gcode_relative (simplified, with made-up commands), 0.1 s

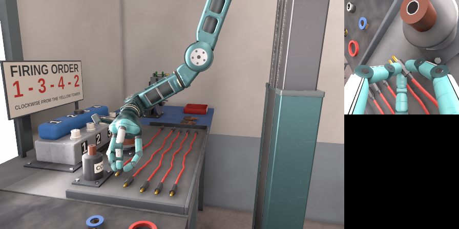R 353 231 842, -8 62 -78, 10 -77 -63, 10, tips 0 -9 149, 14 8 152, -14 8 152. Base. Camera 98 814 1130, 19 -96 -22, -98 -19 2

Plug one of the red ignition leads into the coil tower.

G91 G1 X0.0 Y0.0 Z0.0 A0.0 B0.0 C0.0 S0.0
